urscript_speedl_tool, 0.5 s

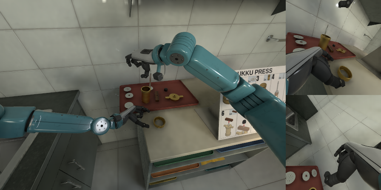R -31 215 425, -26 87 42, -75 -45 48, 39, tips 15 9 117, 15 83 115, 6 44 75. L 22 416 319, 90 42 -8, -9 1 -100, 50, tips 15 -2 125, 15 -91 125, 6 -44 74. Base. Head -10 40. Camera 455, 0 64 77, 100 0 0

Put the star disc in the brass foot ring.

speedl(in_tool([0.003, 0.000, 0.236, 0.05, -0.01, -0.09]), a=5) # right
rq_move(155) # right
set_thumb([0.000, 0.001, -0.006]) # right
set_index([0.000, 0.002, 0.000]) # right
set_middle([0.001, 0.000, 0.000]) # right
speedl(in_tool([0.000, 0.000, 0.000, 0.00, 0.00, 0.00]), a=5) # left
rq_move(121) # left
set_thumb([0.000, 0.000, 0.000]) # left
set_index([0.000, 0.000, 0.000]) # left
set_middle([0.000, 0.000, 0.000]) # left
set_base([0.000, 0.000, 0.000])
set_head([0.00, 0.00])
